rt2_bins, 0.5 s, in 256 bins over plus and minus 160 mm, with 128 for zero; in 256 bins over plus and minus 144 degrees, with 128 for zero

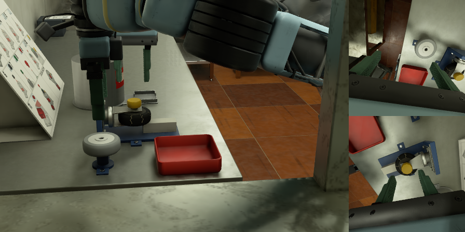R 528 -32 143, 1 0 -100, 100 4 1, 50. L 556 187 160, -1 1 -100, 15 -99 -1, 110. Camera 374 1003 451, 6 -93 -36, -100 -6 -1

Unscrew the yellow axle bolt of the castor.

0 127 126 89 128 128 119 139 128 128 128 128 128 128 0
